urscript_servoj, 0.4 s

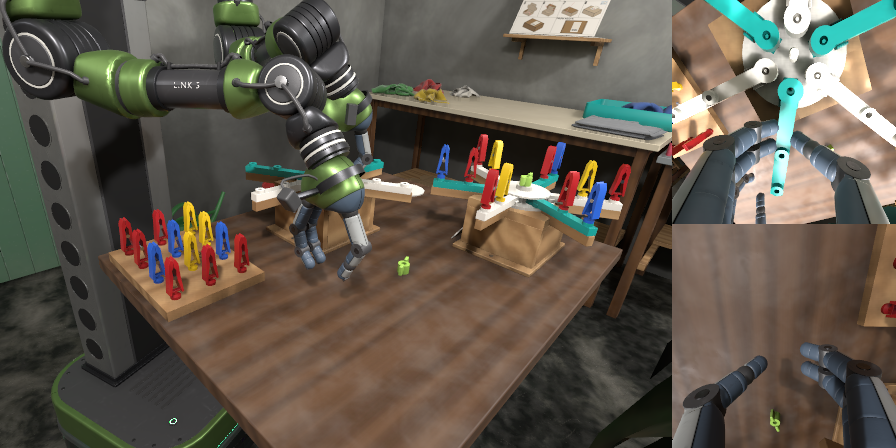R joints -14 3 90 -19 -58 -149, 542 -138 58, 0 0 -100, -98 20 0, 36, tips 0 -27 145, 12 26 147, -12 26 147. L joints -35 6 98 -36 -94 -109, 471 21 122, -4 -4 -100, 74 67 -6, 11, tips 0 15 145, 12 -13 146, -12 -14 146. Torso joints 684. Base. Camera 770 -590 354, -40 82 -42, 89 46 5
servoj([-0.2446, 0.0565, 1.5786, -0.3361, -1.0106, -2.6025]) # right
rq_move(183) # right
set_thumb([0.000, -0.027, 0.145]) # right
set_index([0.012, 0.026, 0.147]) # right
set_middle([-0.012, 0.026, 0.147]) # right
servoj([-0.6050, 0.1118, 1.7096, -0.6254, -1.6346, -1.9044]) # left
rq_move(232) # left
set_thumb([0.000, 0.015, 0.145]) # left
set_index([0.012, -0.013, 0.146]) # left
set_middle([-0.012, -0.014, 0.146]) # left
set_torso([0.684])
set_base([0.000, 0.000, 0.0000])

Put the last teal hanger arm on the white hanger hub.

servoj([-0.6012, 0.1095, 1.6948, -0.6269, -1.6290, -1.8836]) # left
rq_move(255) # left
set_thumb([0.000, 0.004, 0.141]) # left
set_index([0.012, -0.005, 0.143]) # left
set_middle([-0.012, -0.006, 0.144]) # left
set_base([0.000, 0.000, -0.0001])
